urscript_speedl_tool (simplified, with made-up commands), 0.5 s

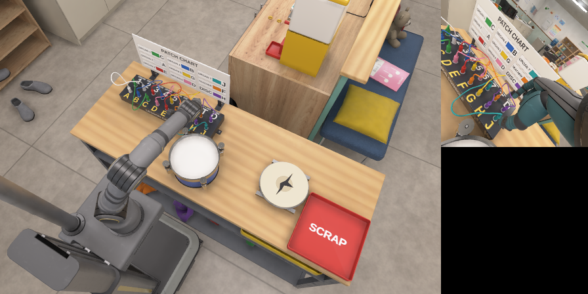R -109 1046 685, -8 100 3, 27 0 96, 30, tips 13 10 105, 13 69 106, 6 37 62. Base. Camera 1259, 0 89 45, 100 0 0

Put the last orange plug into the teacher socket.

speedl(in_tool([-0.089, -0.114, -0.113, -0.01, -0.05, 0.22]), a=5)
rq_move(62)
set_thumb([0.000, -0.025, -0.003])
set_index([0.000, 0.026, -0.003])
set_middle([0.000, 0.000, 0.000])
set_base([0.000, 0.000, 0.000])
